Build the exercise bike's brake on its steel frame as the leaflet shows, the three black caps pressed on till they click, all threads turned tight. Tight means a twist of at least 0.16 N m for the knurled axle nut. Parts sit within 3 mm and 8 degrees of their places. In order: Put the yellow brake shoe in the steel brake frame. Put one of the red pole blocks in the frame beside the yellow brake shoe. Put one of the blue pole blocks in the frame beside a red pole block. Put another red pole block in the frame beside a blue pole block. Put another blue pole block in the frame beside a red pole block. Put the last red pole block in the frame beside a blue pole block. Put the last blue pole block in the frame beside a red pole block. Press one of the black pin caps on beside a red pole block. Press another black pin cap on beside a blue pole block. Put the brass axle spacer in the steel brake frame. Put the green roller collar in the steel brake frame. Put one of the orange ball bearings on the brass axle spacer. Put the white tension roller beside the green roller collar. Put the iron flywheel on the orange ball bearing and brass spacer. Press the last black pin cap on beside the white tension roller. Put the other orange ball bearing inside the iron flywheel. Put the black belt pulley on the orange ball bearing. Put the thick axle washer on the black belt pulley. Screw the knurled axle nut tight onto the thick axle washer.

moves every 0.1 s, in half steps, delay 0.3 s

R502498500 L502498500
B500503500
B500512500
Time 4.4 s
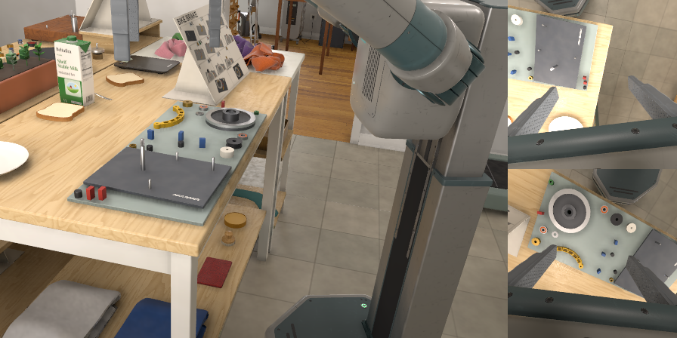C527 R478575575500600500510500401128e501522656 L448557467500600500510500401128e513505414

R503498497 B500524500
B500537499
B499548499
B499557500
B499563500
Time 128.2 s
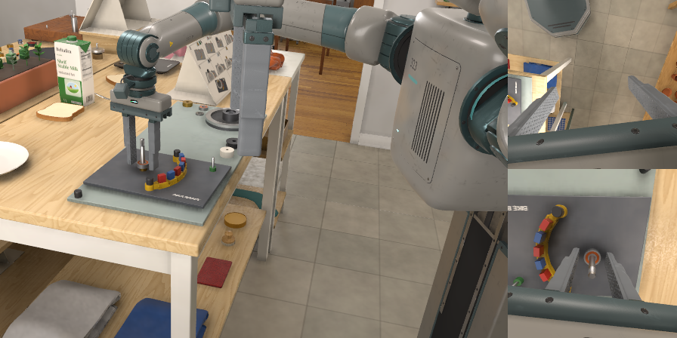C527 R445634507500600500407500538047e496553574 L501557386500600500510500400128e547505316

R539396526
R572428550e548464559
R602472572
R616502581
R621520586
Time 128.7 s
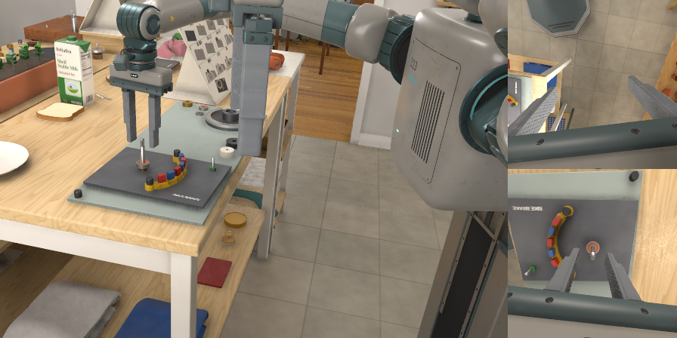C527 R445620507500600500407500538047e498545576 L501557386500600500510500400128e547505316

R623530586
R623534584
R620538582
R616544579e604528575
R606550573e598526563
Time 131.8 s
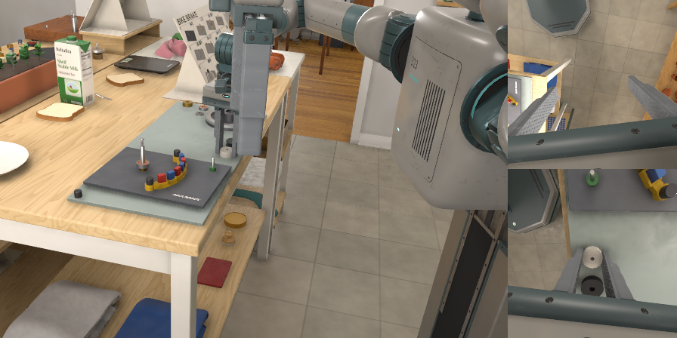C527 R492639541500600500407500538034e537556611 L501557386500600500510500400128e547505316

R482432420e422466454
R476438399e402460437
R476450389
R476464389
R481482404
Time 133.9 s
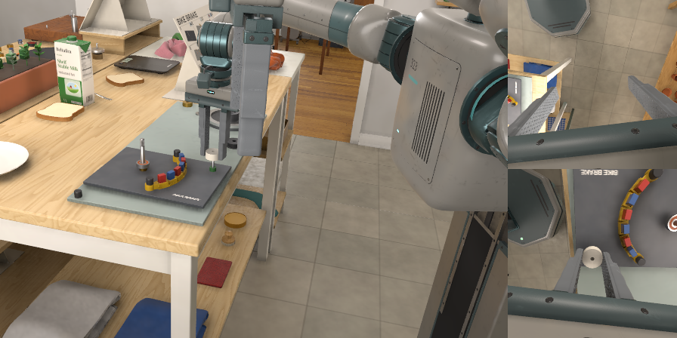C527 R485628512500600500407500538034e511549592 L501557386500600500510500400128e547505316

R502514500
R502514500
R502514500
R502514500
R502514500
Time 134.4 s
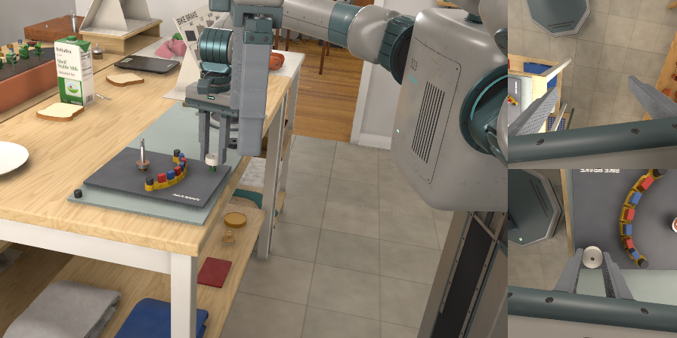C527 R485631512500600500407500538034e511551592 L501557386500600500510500400128e547505316

R502510500
hold
hold
hold
hold
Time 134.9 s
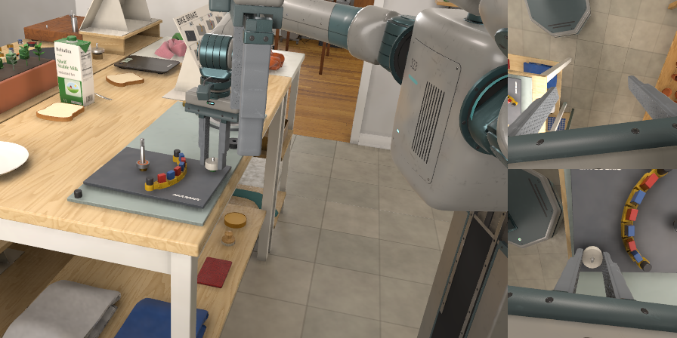C527 R485634512500600500407500538034e511553592 L501557386500600500510500400128e547505316

R502500500500500500530
hold
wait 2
R502492500
R502470500
R502448508e507468505
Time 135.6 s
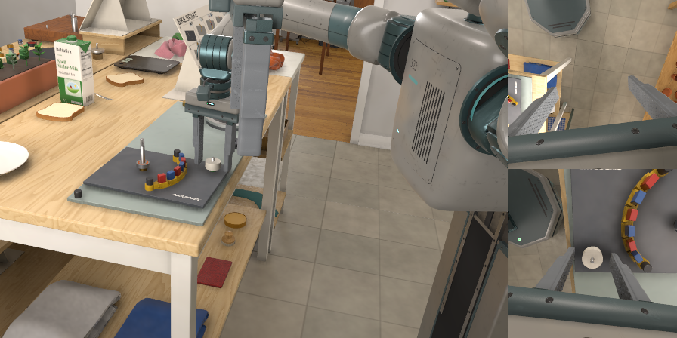C527 R485634512500600500407500538064e511553592 L501557386500600500510500400128e547505316

R504432536500502500500
R507430570500504500500
R510446604
R513464624500506500500
R513482636500506500500
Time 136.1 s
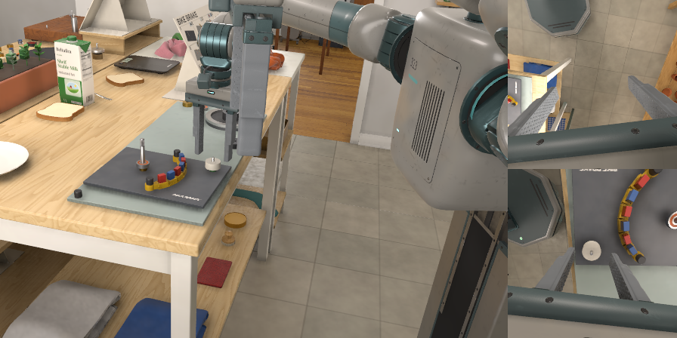C527 R485627515500600500408500538064e512549593 L501557386500600500510500400128e547505316

R514490640500506500500
R512494641500506500500
R512496641502506500500
R512496641502506500500
R515496642502506500500
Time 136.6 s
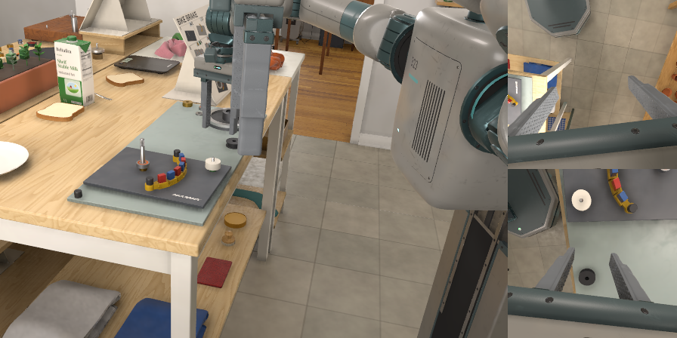C527 R487621540500600499409500542064e533550608 L501557386500600500510500400128e547505316

R514496640502506500500
R515496642502506500500
R514498640502506500500
R514500638502506502500
R513508632502506502500
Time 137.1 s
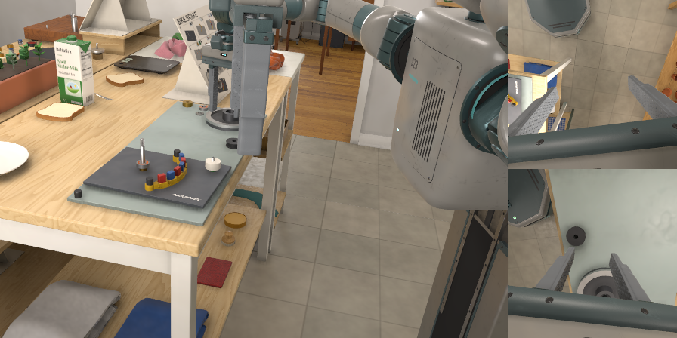C527 R489621567500600499411500545064e555554618 L501557386500600500510500400128e547505316

R512516620502506502500
R510528592
R507532562
R503524532
hold
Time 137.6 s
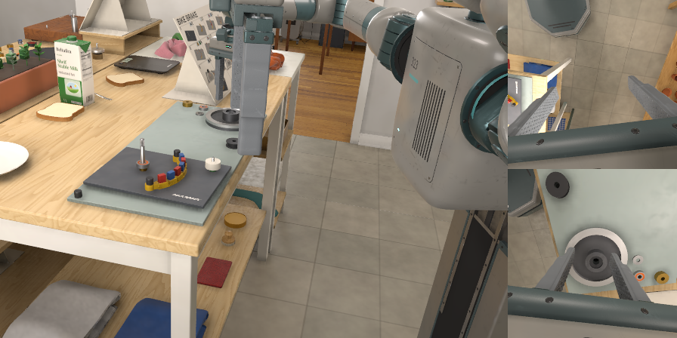C527 R491622594500600499413500549064e571556621 L501557386500600500510500400128e547505316

hold
hold
hold
hold
hold
R501496496
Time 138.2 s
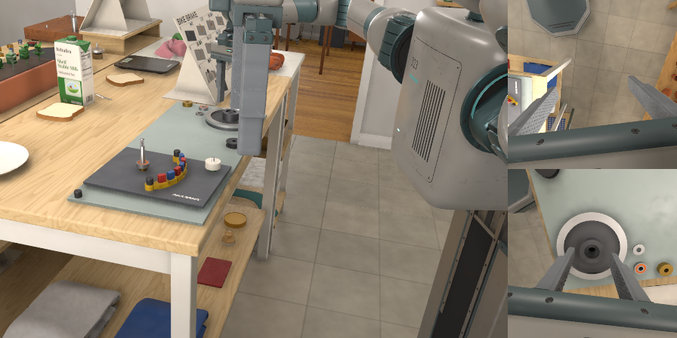C527 R491626600500600500413500549064e574557622 L501557386500600500510500400128e547505316

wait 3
R503500497
R503512497
R503526497
R503536497
R502542500
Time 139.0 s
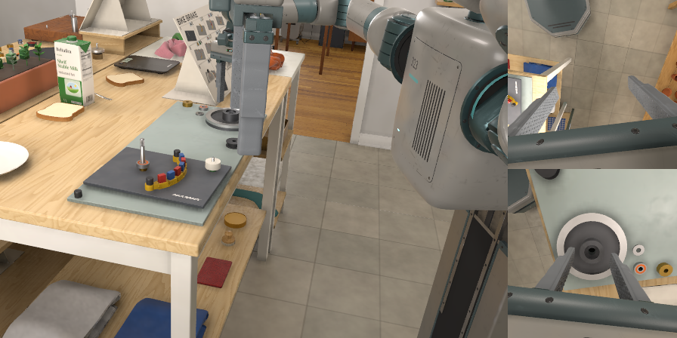C527 R491626600500600500413500549064e574557622 L501557386500600500510500400128e547505316

R504542499
R504538499
R503524497
R502512498
hold
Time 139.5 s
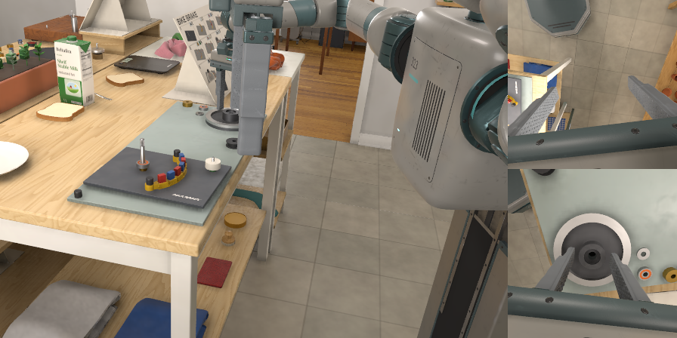C527 R491632600500600500413500549064e573557622 L501557386500600500510500400128e547505316

hold
hold
R502498500500500500460
R502498500500500500460
R503498497500500500460
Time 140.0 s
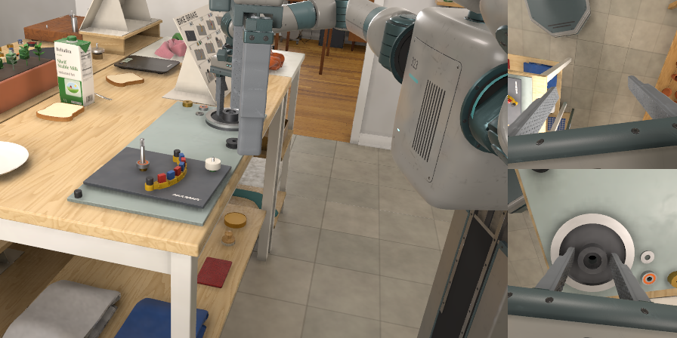C527 R491637599500600500413500549064e573557622 L501557386500600500510500400128e547505316

R503498497500500500490
R502494498500500500490
R500474492500500500490
R494452483
R483434461
R470424437
R462424418
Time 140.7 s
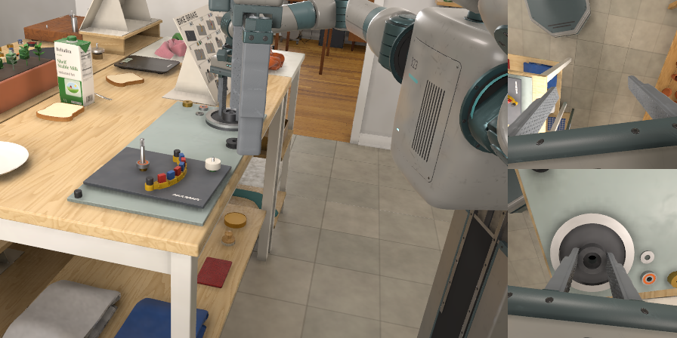C527 R491637599500600500413500549049e573557622 L501557386500600500510500400128e547505316

R455434407
R455448405
R455458405
R455462405
R454462404
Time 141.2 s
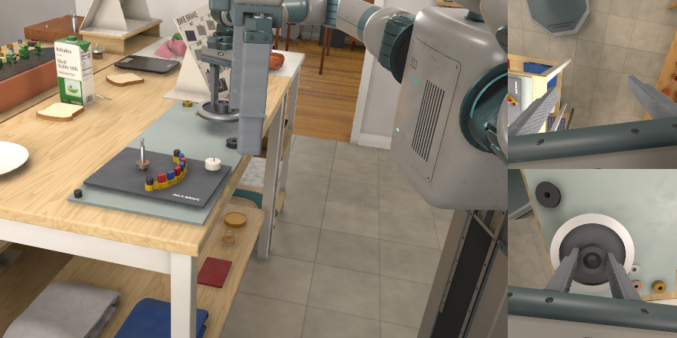C527 R485625587500600500413500549048e565556620 L501557386500600500510500400128e547505316

R454462404e411484466
R456464403e410484464
R456464403e409480458
R456464403e408484455
R456464403e412484454
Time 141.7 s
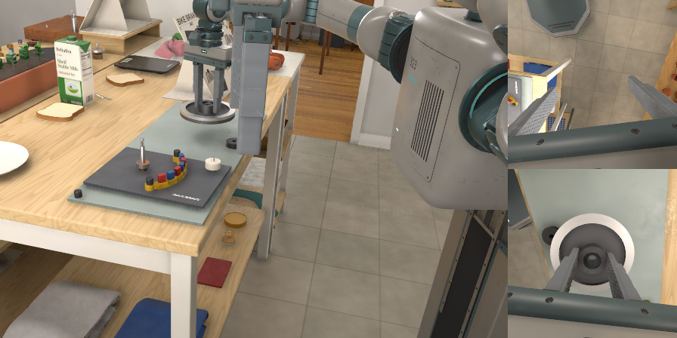C527 R476621570500600500413500549048e548554616 L501557386500600500510500400128e547505316

R454464404e411486448
R454464404e412482443
R457464405e413484439
R456462403e416478436
R456462403e418478432
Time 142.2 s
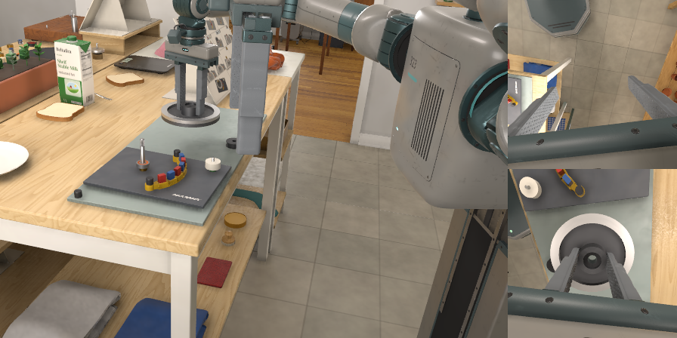C527 R467616551500600500413500549048e531551607 L501557386500600500510500400128e547505316

R456464403e422482431
R455464405e423484427
R457466405e426484424
R456468403e427480418
R456474403e431484417
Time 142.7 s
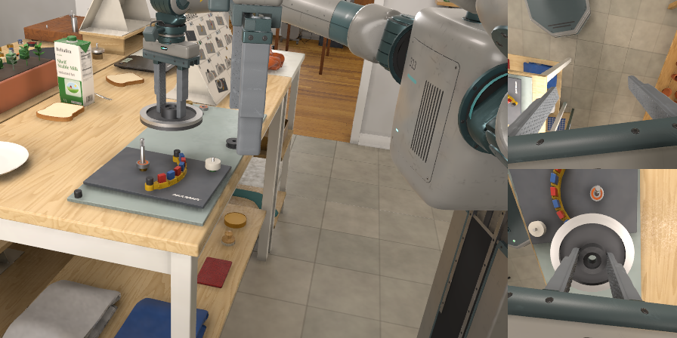C527 R456611531500600500413500549048e515548595 L501557386500600500510500400128e547505316

R457482405e435488416
R465498424e448500431
R475510444e462504447
R489510470e479510472
R497502486e488508484
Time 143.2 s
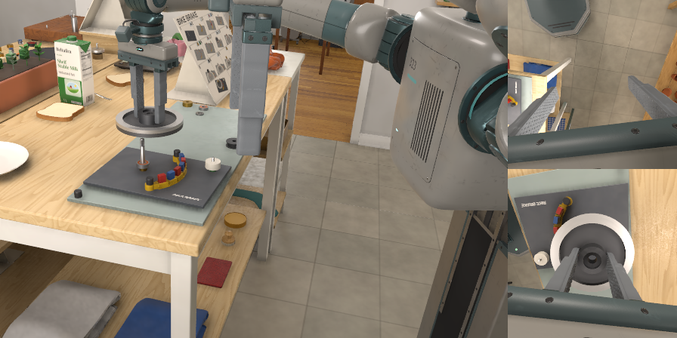C527 R447608512500600500413500549048e501545580 L501557386500600500510500400128e547505316

Re494502491
hold
hold
hold
R504504499
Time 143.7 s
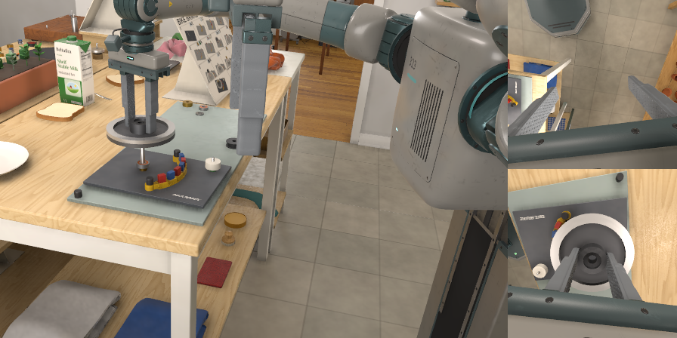C527 R444611507500600500413500549048e497547574 L501557386500600500510500400128e547505316

R504522499
R506538499
R504544501
R504544499e498524498
R504544499e494520493
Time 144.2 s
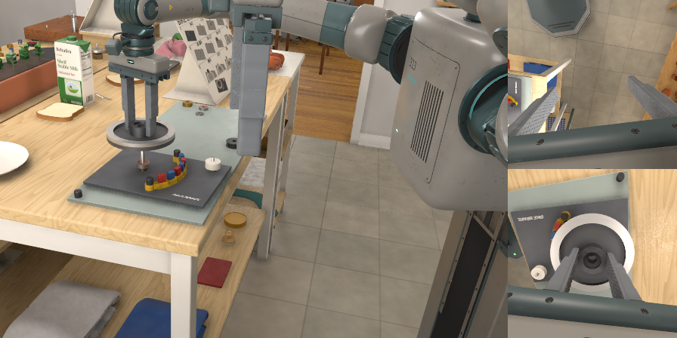C527 R444614507500600500413500549048e497548574 L501557386500600500510500400128e547505316

R506540499e494520493
R506534499e497518497
R504518499e497514497
Re497510497
hold
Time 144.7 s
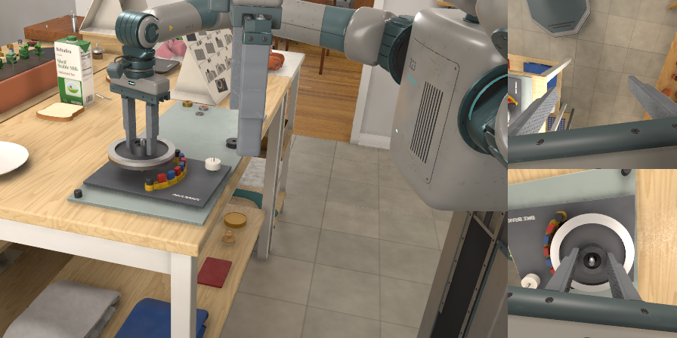C527 R444625507500600500413500549048e497553574 L501557386500600500510500400128e547505316

hold
hold
hold
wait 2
R504486501
hold
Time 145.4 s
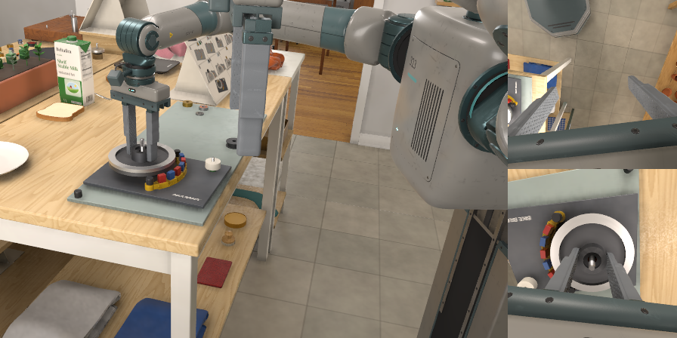C527 R444628507500600500413500549048e497555575 L501557386500600500510500400128e547505316

hold
R504488501497500497500
R500490502494500491500
R500492502494500489500
R498494502
R502494500
R506492499e495498495
R507490496e497496495
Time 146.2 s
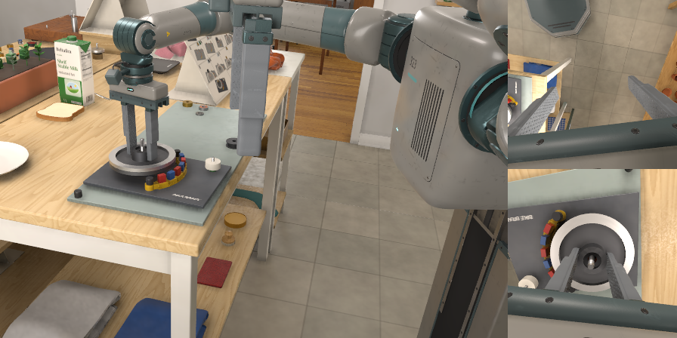C527 R444628507504600498413504549048e497556575 L501557386500600500510500400128e547505316

R509490496e497496497
R509490496502500502500e497496497
R508492498503500505500e497498497
R506494499503500505500e497498497
R504496499503500505500e497498497
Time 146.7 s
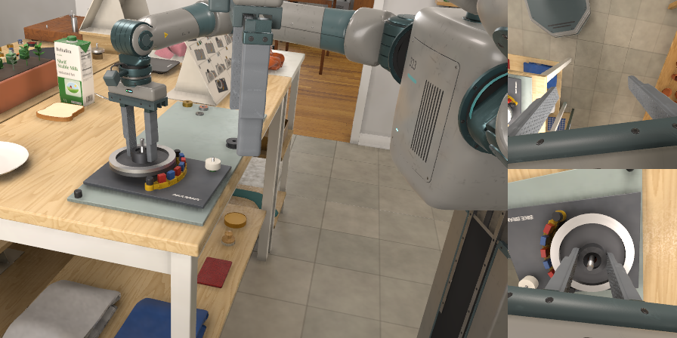C527 R444629507505600497413506549048e497556574 L501557386500600500510500400128e547505316

R502494502503500505500e497498497
R502494502e497500495
R502494502e497500495
Re497500495
R504492499
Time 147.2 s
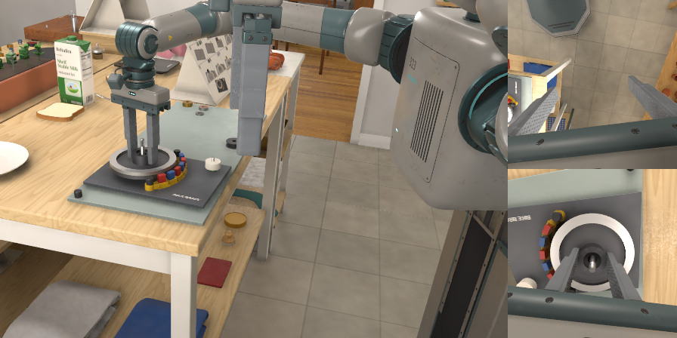C527 R445630507501600499413502549048e497556575 L501557386500600500510500400128e547505316

hold
hold
hold
R504486499
R504484499
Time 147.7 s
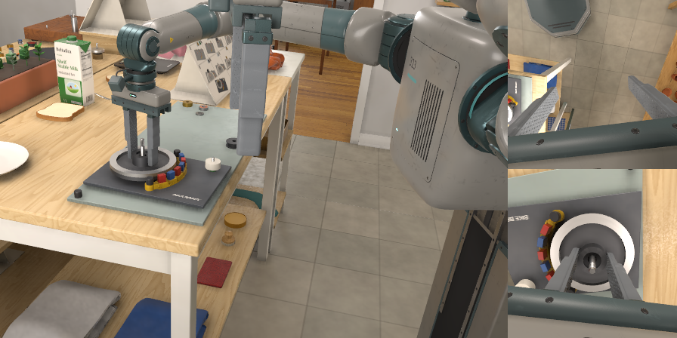C527 R445631507500600500413500549048e497556575 L501557386500600500510500400128e547505316

hold
R502484498
hold
R502488498
hold
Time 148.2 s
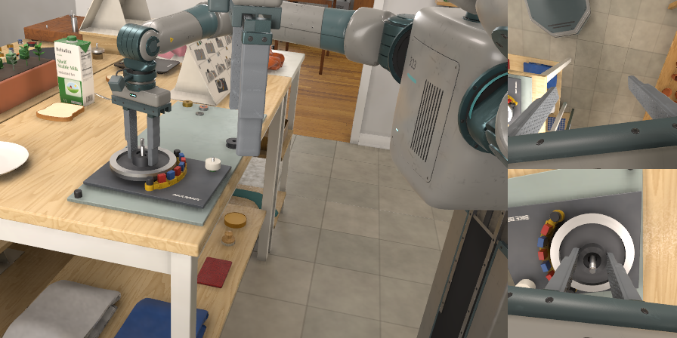C527 R445631507500600500413500549048e497556575 L501557386500600500510500400128e547505316

R502492500
hold
hold
hold
hold
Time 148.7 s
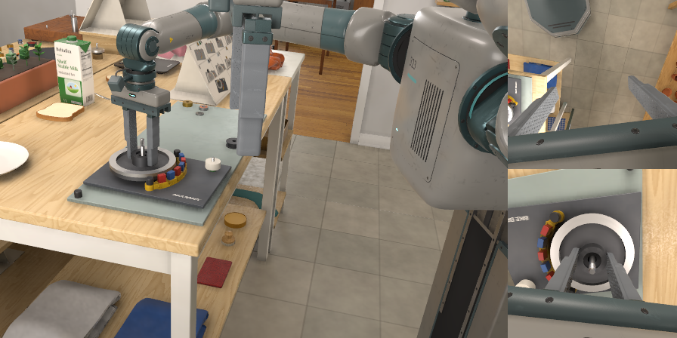C527 R445631507500600500413500549048e497556575 L501557386500600500510500400128e547505316

R504498499500500500510
hold
hold
hold
R502500502
R502478502
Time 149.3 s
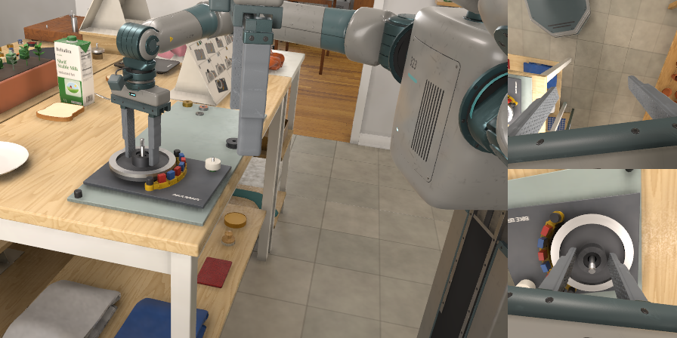C527 R444631507500600500413500549058e497556575 L501557386500600500510500400128e547505316

R502450500
R502416498
R496398493e493446485
R473414469
R446446442
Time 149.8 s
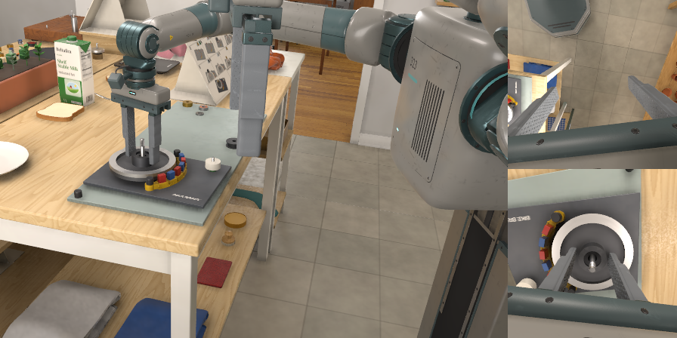C527 R445629507500600500413500549058e497555575 L501557386500600500510500400128e547505316

R425486420
R415514410
R412532407
R414542408
R420550415
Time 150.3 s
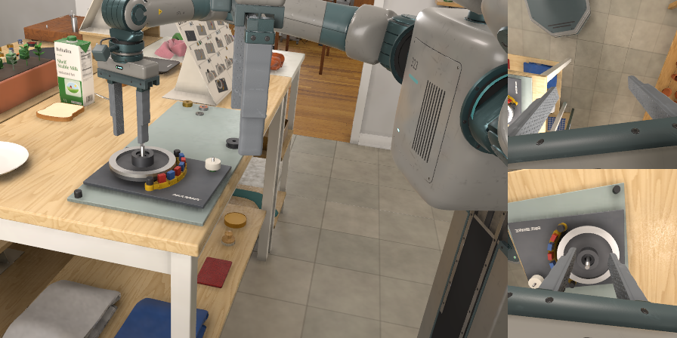C527 R438615500500600500413501549058e492548566 L501557386500600500510500400128e547505316

R430558425
R447556446
R466550465
R482534483
hold
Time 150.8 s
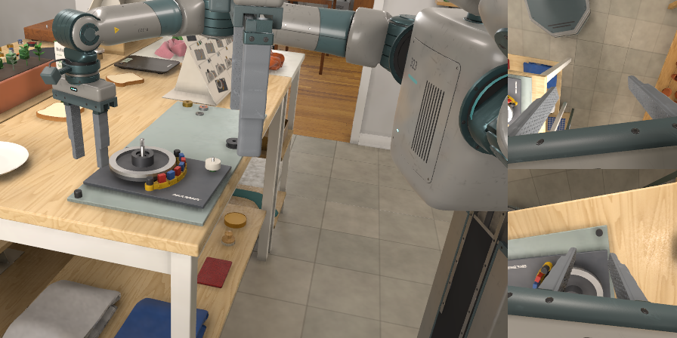C527 R421623483501600500413501549058e482553542 L501557386500600500510500400128e547505316

hold
R502502502
hold
hold
hold
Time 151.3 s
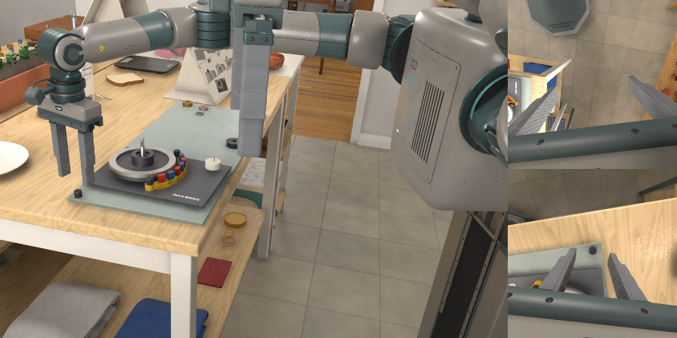C527 R416630478500600500413500549058e480557534 L501557385500600500510500400128e547505316

hold
R503498503
hold
R501498504
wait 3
R504498501500500500470
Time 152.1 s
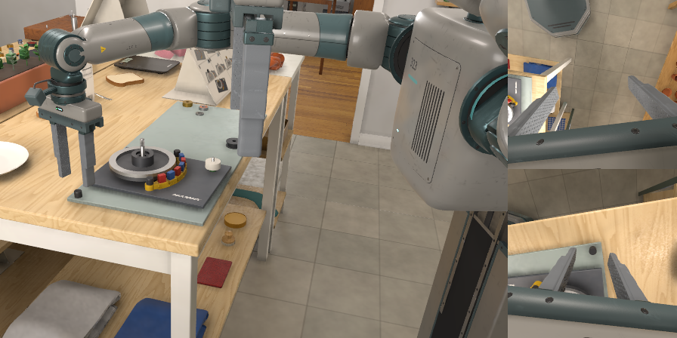C527 R416630478500600500413500549058e480557535 L501557385500600500510500400128e547505316

hold
hold
hold
R502500502
R500510502
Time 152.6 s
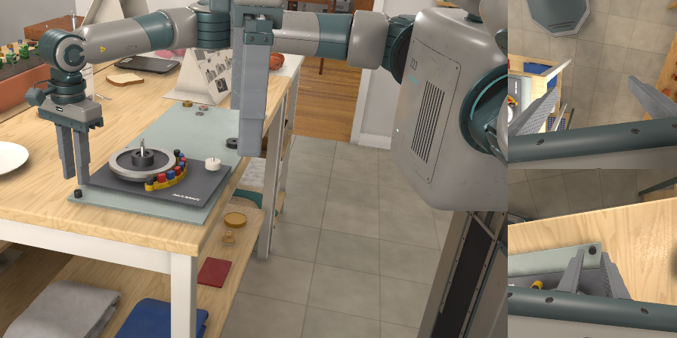C527 R416630478500600500413500549030e480557535 L501557385500600500510500400128e547505316

R500522502
R500534502
R502538502
R502536502
R502532502
R502522502
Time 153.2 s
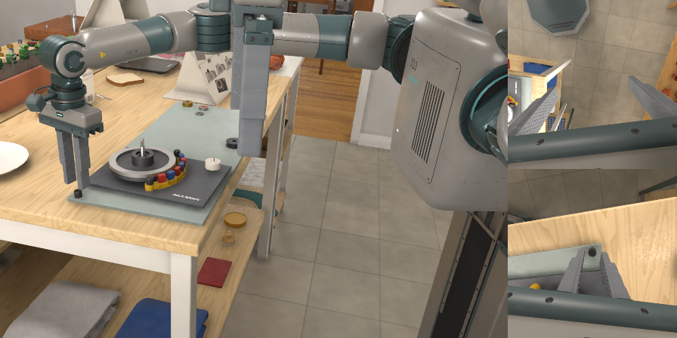C527 R416634478500600500413500549028e480559534 L501557385500600500510500400128e547505316

hold
hold
hold
hold
R502498502500500500471
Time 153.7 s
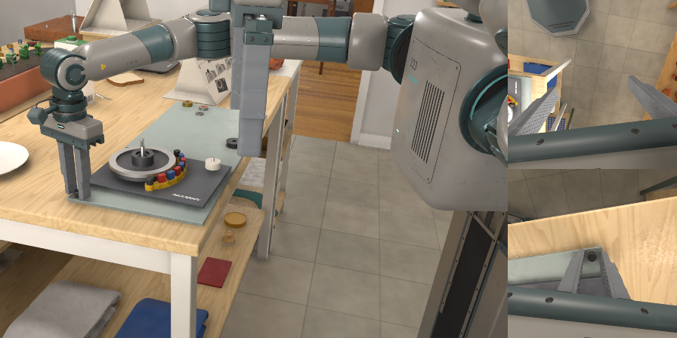C527 R416639478500600500413500549028e481562534 L501557386500600500510500400128e547505316

hold
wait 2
R504484501
R509462504
R527438512
R555426529
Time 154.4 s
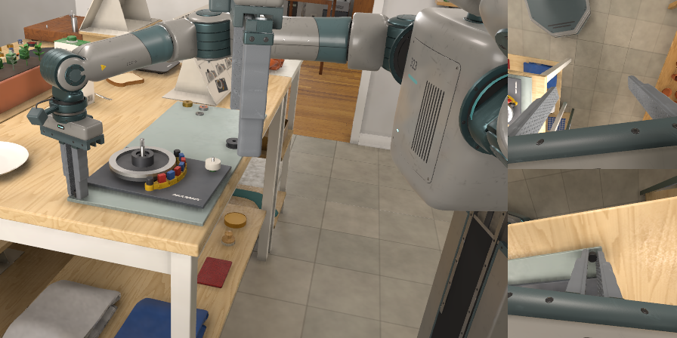C527 R416639478500600500413500549014e481562534 L501557385500600500510500400128e547505316

R586432545
R608446556
R622460561
R627472564500502498500e545478611
R629476564
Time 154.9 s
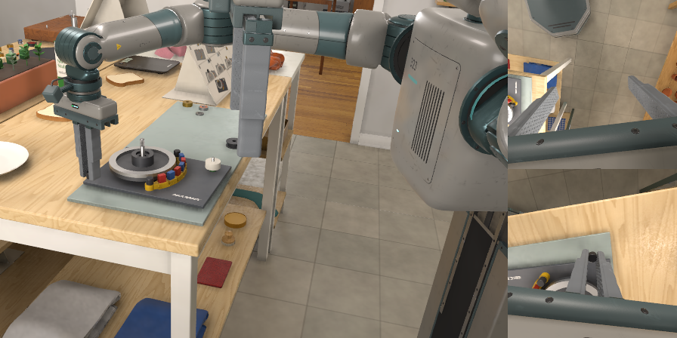C527 R423629481499600500413499549014e482556543 L501557385500600500510500400128e547505316

R631480564
R633480563
R631480564
R631480566
R631484566
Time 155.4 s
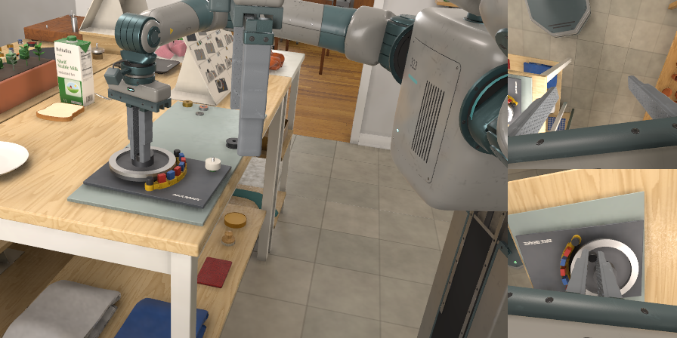C527 R449623494499600500413499550014e492552566 L501557386500600500510500400128e547505316

R628494562
R621508559e562506570
R600524548e554512560
R571538534e537514539
R541538520e518520519
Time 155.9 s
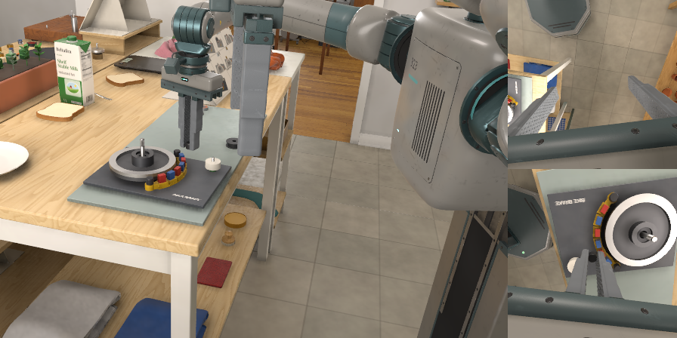C527 R472620506499600500413499550014e504551585 L501557386500600500510500400128e547505316

R520526508e508512508
Re500508500
hold
hold
hold
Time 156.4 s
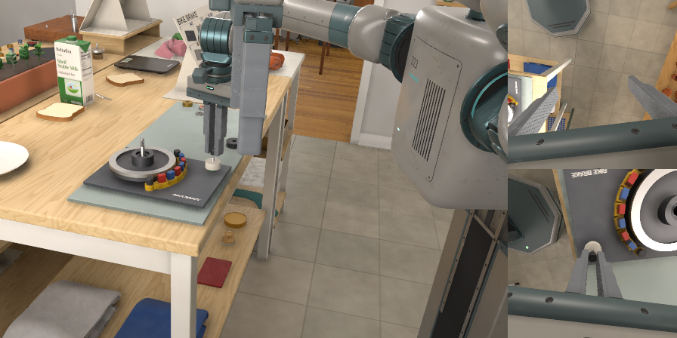C527 R485626512500600500413500550014e512553593 L501557386500600500510500400128e547505316

hold
R498502500
R498506500
R498510500
R500512500
R502512500
